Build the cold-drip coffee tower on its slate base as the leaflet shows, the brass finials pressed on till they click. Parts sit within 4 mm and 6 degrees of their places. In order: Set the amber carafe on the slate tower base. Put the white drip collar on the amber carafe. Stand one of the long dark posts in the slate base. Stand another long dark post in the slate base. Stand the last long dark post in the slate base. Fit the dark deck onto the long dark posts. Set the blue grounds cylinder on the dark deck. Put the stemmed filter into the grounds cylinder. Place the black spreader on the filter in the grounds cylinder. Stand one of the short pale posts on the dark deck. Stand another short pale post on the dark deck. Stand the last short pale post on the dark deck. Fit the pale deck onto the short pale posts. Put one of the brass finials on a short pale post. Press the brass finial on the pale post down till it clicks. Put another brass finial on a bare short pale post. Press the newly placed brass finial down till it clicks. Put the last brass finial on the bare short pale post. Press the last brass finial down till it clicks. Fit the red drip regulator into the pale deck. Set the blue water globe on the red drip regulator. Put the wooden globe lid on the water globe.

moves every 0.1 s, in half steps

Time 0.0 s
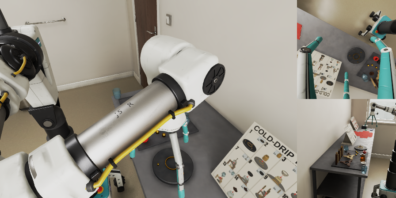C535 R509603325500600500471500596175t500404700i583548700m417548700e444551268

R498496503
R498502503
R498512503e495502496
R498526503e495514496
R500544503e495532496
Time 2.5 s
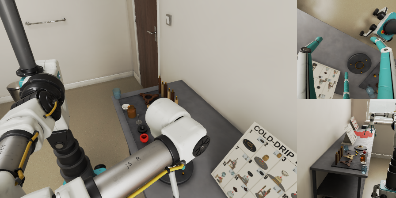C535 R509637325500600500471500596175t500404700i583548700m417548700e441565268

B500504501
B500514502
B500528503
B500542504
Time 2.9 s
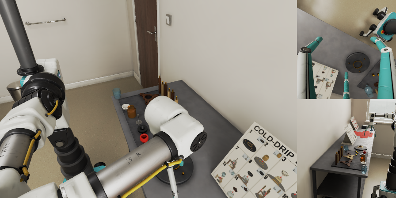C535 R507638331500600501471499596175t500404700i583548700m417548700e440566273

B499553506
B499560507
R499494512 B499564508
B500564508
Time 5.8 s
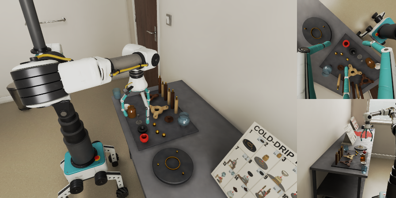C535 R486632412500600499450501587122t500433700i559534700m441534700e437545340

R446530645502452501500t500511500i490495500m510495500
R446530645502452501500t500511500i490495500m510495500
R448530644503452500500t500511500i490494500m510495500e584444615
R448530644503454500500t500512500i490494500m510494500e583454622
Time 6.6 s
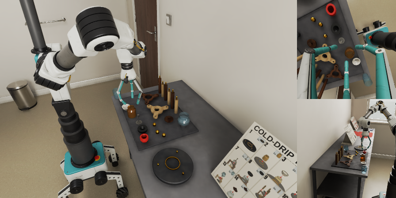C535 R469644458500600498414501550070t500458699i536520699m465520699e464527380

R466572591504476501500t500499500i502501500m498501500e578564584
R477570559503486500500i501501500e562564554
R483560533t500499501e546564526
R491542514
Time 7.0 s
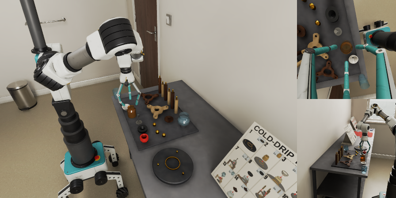C535 R466654467500600499410501543070t500458699i536521699m464521699e475536392

R496528505
hold
hold
hold
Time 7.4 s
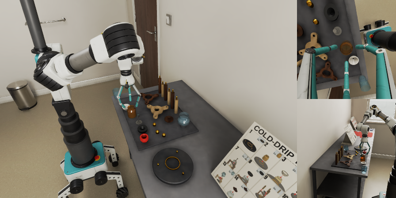C535 R466657467500600499410500543070t500458700i536521699m464521699e477540392

hold
hold
hold
R496498502
R495496503
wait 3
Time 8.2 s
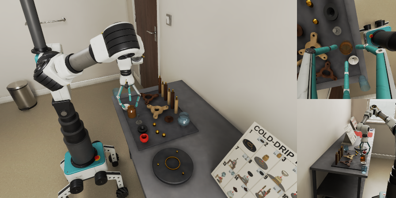C535 R466657468500600499410501543070t500458700i536521699m464521699e477540393

R497514500
R498532499
R498552499
R500564500e522540511
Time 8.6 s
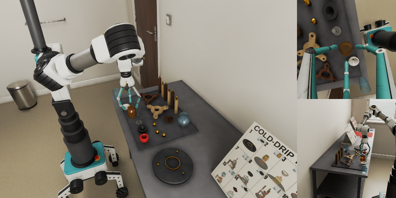C535 R466661467500600499410501543070t500458700i536521699m464521699e478541394

R500560500e521538510
R497548500
R497530500
hold
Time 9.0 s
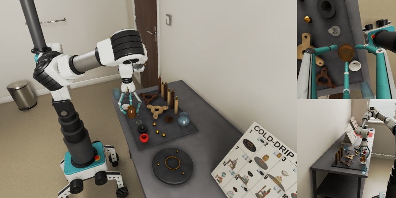C535 R466669467500600499410500543070t500458700i536521699m464521699e481546397

hold
Rt500503499i498499500m502499500
Rt500506499i496497500m504498500
Rt500505500
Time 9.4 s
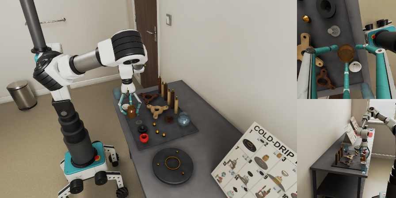C535 R466670467500600499410500543065t500461699i534520699m466520699e481546397

Rt500504500i496498500m504498500
Rt500504500i496498500m504498500
Rt500505500i496498500m504497500
Rt500504500i496498500m504497500
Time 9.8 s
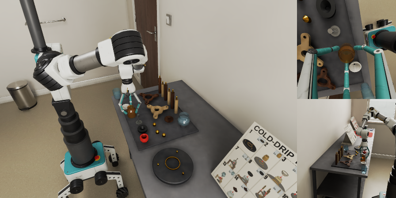C535 R466670467500600499410500543055t500467699i530517700m470517699e481546397

Rt500501500i498499500m501499500
Rt500508498i489493497m511493497
Rt500516496i479487494m521488494
Rt500521494i473484491m527485491
Rm526485492
hold
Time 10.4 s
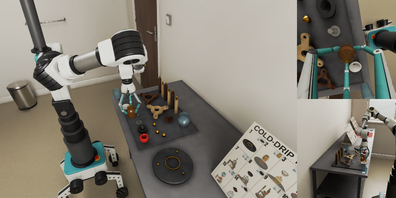C535 R466670467500600499410500543051t500469698i528517699m472517699e481546397

hold
R499480502
R499458502
R499428502
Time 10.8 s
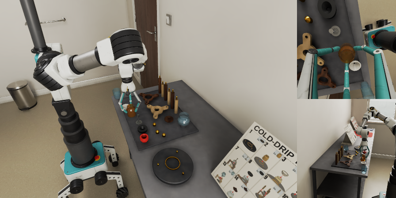C535 R466667467500600499410500543051t500469698i528517699m472517699e480545396

R501406496
R511400478e460468423
R525406451
R543426421
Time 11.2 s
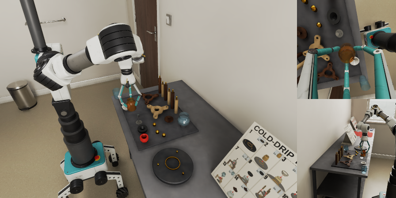C535 R468653463500600499410501543051t500469698i528517699m472517699e475539387

R556448398
R565470385e436540358
R569486377e434554364
R571496374500500500500e432564373
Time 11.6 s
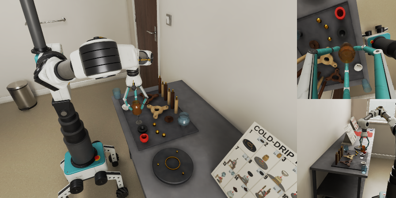C535 R477648448500600500410500543051t500469698i528517699m472517699e466543366

R571500374e430566384
R571502374i474483492m526485492e431568398
R571502374e432568409
R571504374e436566423
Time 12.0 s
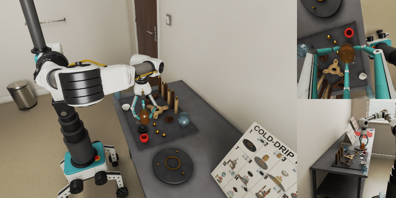C535 R491649426500600501410500543051t500469698i528517699m472517699e455553350

R571502374e440564434
R570502373e444564443
R571502372
R570502373
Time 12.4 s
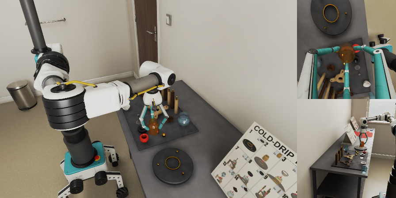C535 R501649409500600501410500543051t500469698i528517699m472517699e446563340

R571502374
R571502374
R570504376
R566514381
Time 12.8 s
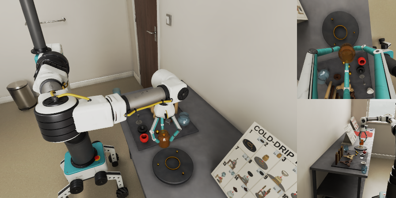C535 R514650387500600500410500543051t500469698i528517699m472517699e441568336

R557524394
R543542424
R527556452
R511558478
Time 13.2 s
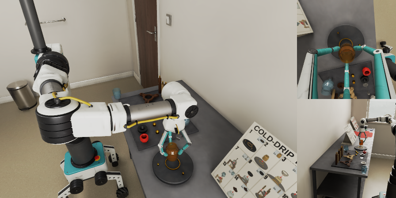C535 R521657375500600500410500543051t500469698i528517699m472517699e441569336

R502550491
R498534499
R497520500
hold
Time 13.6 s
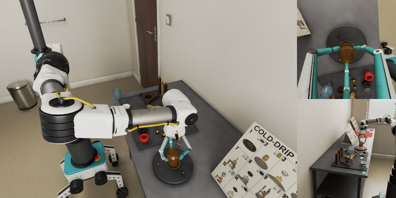C535 R521663375500600500410500543051t500469698i528517699m472517699e442570336

hold
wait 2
R499500502
R499502502499500502500
R499506502e510498506
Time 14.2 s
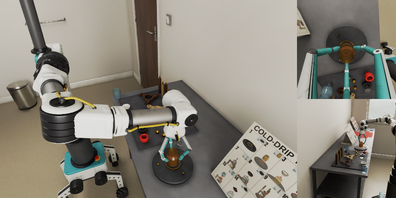C535 R521664375500600500410500543051t500469698i528517699m472517699e443570336

R499508502e510500506
R499510502e507504504
R497512500e507506504
R497512500t500518496i474483491
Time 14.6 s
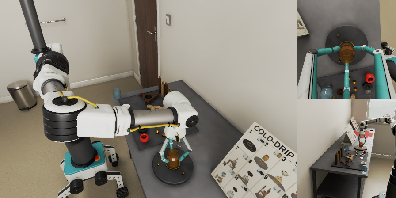C535 R521666375499600499410500543051t500469698i528517699m472517699e444570337

R496510502
R496506502
hold
hold
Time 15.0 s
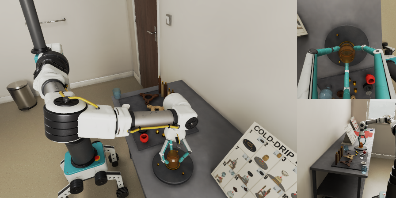C535 R521667375499600499410500543051t500469699i529516699m473517699e444570337

Rt500516497i477486493m522487494
Rt500507499i490494498m509495498
R497498500t500499500i501500500m499500500
Ri501501500m499501500
Rt500499500i501501500m499501500
Rt500498500i501501500m499501500
Rt500497500i502501500m498501500
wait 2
R496486502t500496500i503502500m496502500
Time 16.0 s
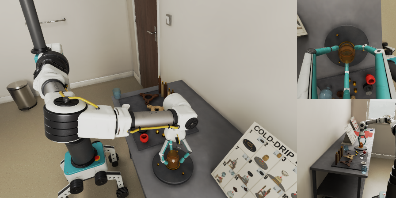C535 R521668374499600499410500543060t500464699i532519699m469519699e444570337

R496474502t500498500i502501500m498500500
R497450503t500497500i502501500m497501500
R497430503
R494410510
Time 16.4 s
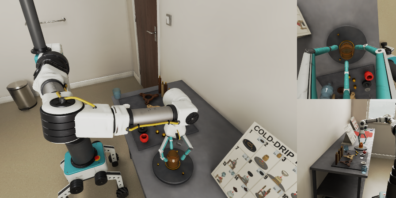C535 R521661375500600499410500543067t500460699i534520699m466520699e443570336

R486398520
R475404536t500500501
R466418553
R464444556
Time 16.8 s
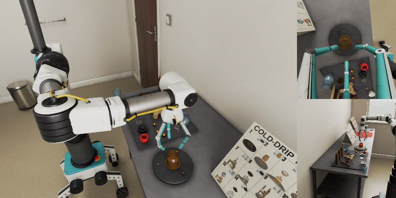C535 R518647380500600499410500543067t500460700i534520699m465520699e441568336

R468464551
R475480536
hold
hold
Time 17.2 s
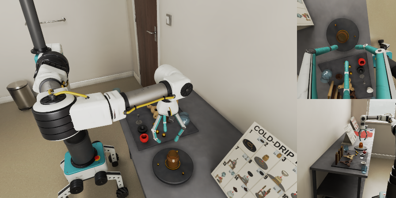C535 R515644385500600499410500543067t500460700i534520699m465520699e441567336

R496496505
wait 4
R496498499
R493498499
R490498497500502500500
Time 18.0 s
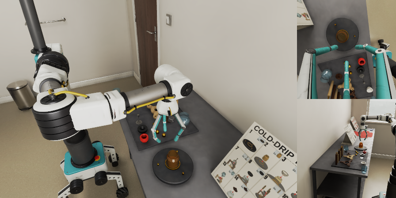C535 R515644385499600499410500543067t500460700i534520699m465520699e441567336

R488498495500504500500
R487500494502506501500
R485500496502506501500e488508493
R484502494502506501500e488508493
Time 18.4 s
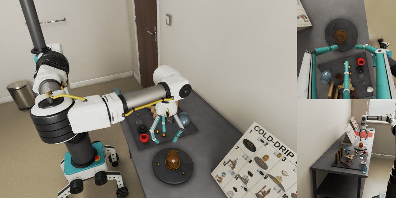C535 R513644384499600500411499545067t500460700i534520699m465520699e440568335

R481502497502506501500e486510491
R478504498503508500500e484514492
R477506499504508501500e482514490
R476508501504508501500e481518489
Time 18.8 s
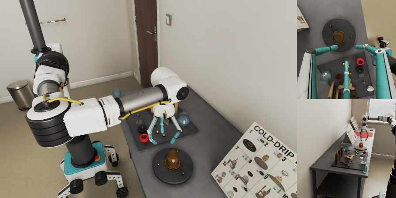C535 R510645384498600501413498548067t500460700i534520699m465520699e437570333

R473510504504508501500e479520490
R472512508506508502500e482526490
R473512514506508502500e484528492
R472514518507508504500e490532494
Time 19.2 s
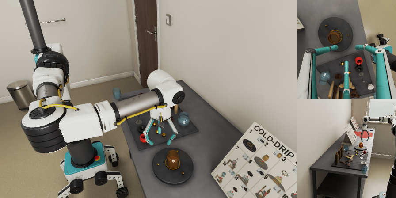C535 R507647385498600504414496552067t500460700i534520699m465520699e434573332

R471516525507506504500e491534495
R472516531507506504500
R471516538509504502500e497540497
R473516545510504503500e498542499
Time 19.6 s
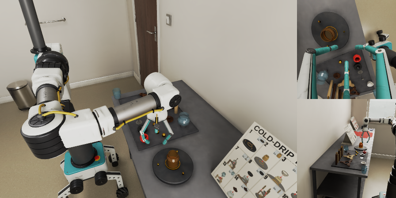C535 R503650389496600508417492555067t500460700i534520699m465520699e433577331

R473516551510502503500
R475514558510502503500
R476512563509500505500
R474510569509498505500e518570513
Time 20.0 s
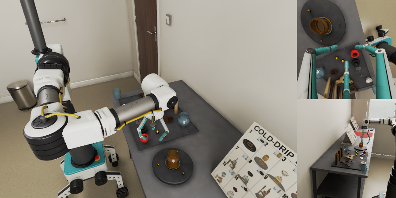C535 R499653397494599513417488555067t500460700i534520699m465520699e434577331

R475508573507496504500e521592512
R476504582509492502500e527622515
R475490604510488501500e541616526
R471500625507482501500e562600538
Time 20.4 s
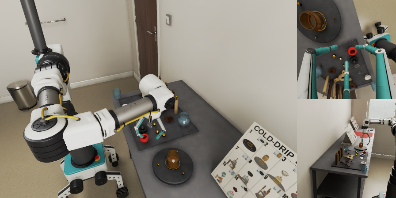C535 R495653402493598517419484556067t500460700i534520699m465520699e433582331

R475500636504480501500e575578547
R476496629503480500500e574546546
R476486607500482497500e563516540
R475484583500486497500e548498530
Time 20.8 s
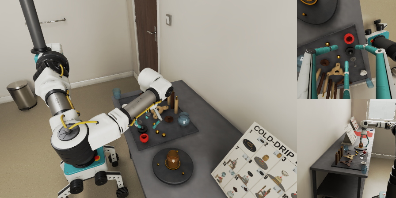C535 R492654420491598518414483548067t500460700i534520699m465520699e444592337

R476484569497486497500e542492525
R477484562497488497500e539488525
R478482557495488496500e538482524
R478480552495488496500e536480525
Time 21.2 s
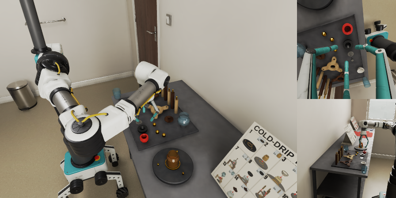C535 R488652430491598516410485542067t500460700i534520699m465520699e451591342

R478480545494488495500e535476527
R481482539493490496500e532474524
R480482533491490495500e529470522
R481482529491492495500e526468519
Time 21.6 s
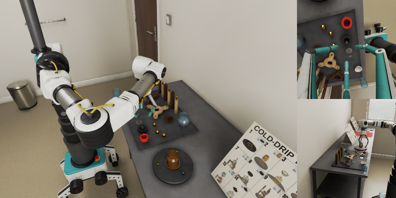C535 R486649436492599512408488537067t500460700i534520699m465520699e457587347

R484482523491492492500e523468519
R486484520491492492500e520468517
R487484515491494492500e515470513
R488486511491494495500e512470510
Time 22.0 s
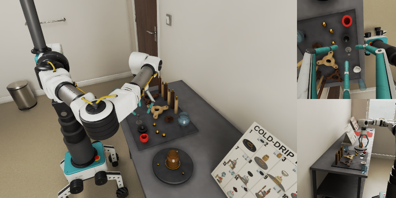C535 R484647439496600507406494533067t500460700i534520699m465520699e461582350

R489486509491496495500e511470509
R491488505493496496500e508474509
R493488505494496495500e506480508
R492490504495498496500e503484505
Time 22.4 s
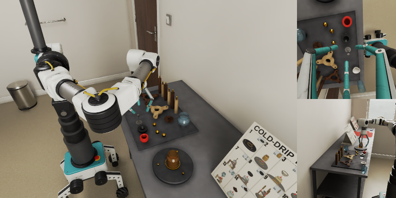C535 R483646440498600503405497532067t500460700i534520699m465520699e463578352

R495492503495498496500e502486501
R496494502e498488499
R496494502
R496496502498500499500
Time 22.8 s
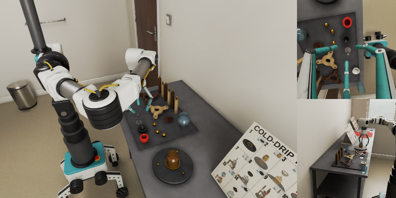C535 R483645440500600501405499531067t500460700i534520699m465520699e464576353

hold
hold
hold
R496480502
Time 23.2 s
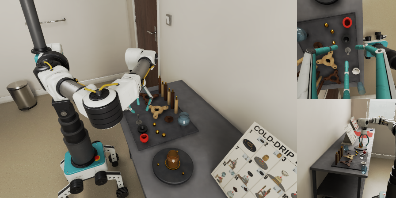C535 R482645440500600500405500531067t500460700i534520699m465520699e464575353

R492464509
R480460530
R467468556
R449494583
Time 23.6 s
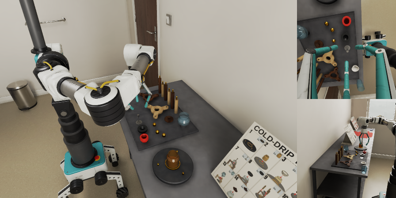C535 R480640443500600500405500531067t500460700i534520699m465520699e466574356

R437516604e563494587
R429536616e569498605
R426546620
R424552622500500500500
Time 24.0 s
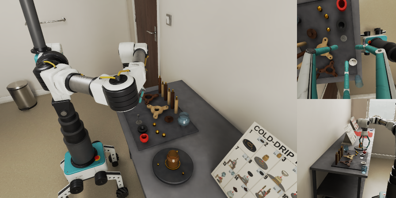C535 R471644459500600500405500531067t500460700i534520699m465520699e477573371

R426556620
R425564617500500500500
R430574608
R440582591500500500500e531540612
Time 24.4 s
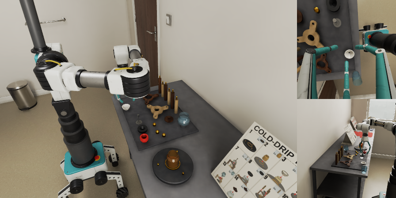C535 R460654477500600499405501531067t500460700i534520699m465520699e486577394

R456586568
R474574541
R485558521
R491538508
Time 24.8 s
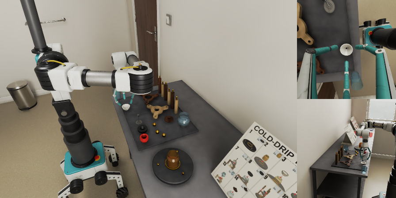C535 R455666485500600499405500531067t500460700i534520699m465520699e489583405

R495524503
R497514500
hold
hold
